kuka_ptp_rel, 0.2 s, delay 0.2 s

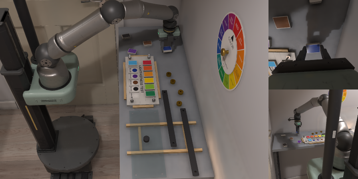R joints 1 51 33 75 -28 62 -61, 637 198 41, 0 0 -100, 99 11 0, 47. Torso joints 457. Base. Camera 406 -1027 1103, 3 66 -75, 100 -4 0

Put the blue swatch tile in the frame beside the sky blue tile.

PTP_REL {A1 5.01, A2 -6.47, A3 1.40, A4 11.15, A5 1.30, A6 -4.42, A7 1.01}
GRIP(36.9)
